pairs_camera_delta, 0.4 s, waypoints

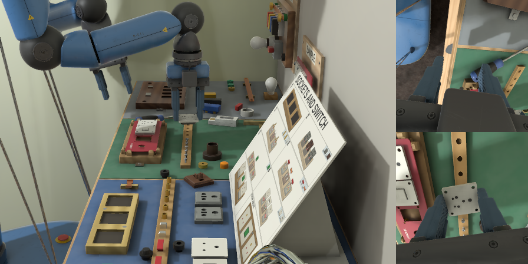R -24 -41 1429, 0 94 34, 99 -4 12, 45. L -209 -106 1584, 25 91 33, 97 -24 -8, 54. Base. Camera 510, 1 -94 -34

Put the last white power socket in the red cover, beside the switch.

R: position x=-81 y=+14 z=-36 rotation rx=-0.2 ry=+5.6 rz=+2.4 grip=-7 | L: position x=+0 y=+0 z=+0 rotation rx=-0.1 ry=+0.1 rz=+0.9 | base forward=+0 left=+0 turn_left=+0.0
